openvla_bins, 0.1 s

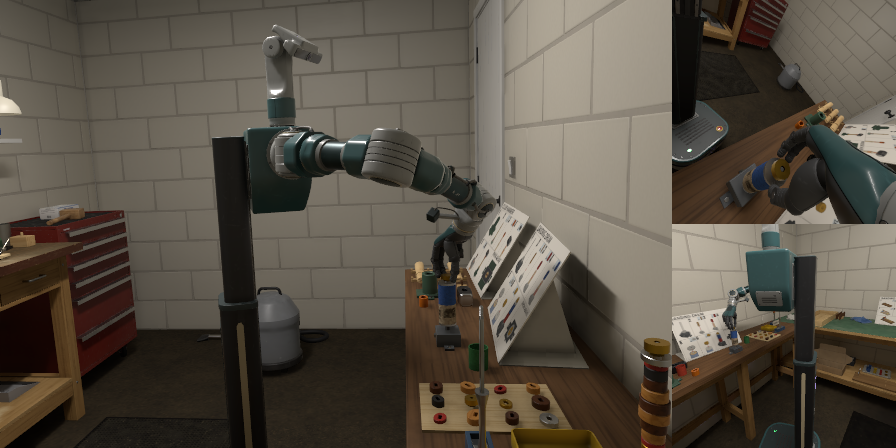R 280 128 1350, 5 99 14, -33 -12 94, 40, tips 15 19 124, 24 74 125, 6 74 125, -10 40 65, -21 39 59. Base. Camera 515, -5 -99 -14

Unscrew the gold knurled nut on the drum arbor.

128 128 129 130 161 133 104 128 128 128 128 128 128 128 128 128 128 128 128 128 128 128 128 128 128
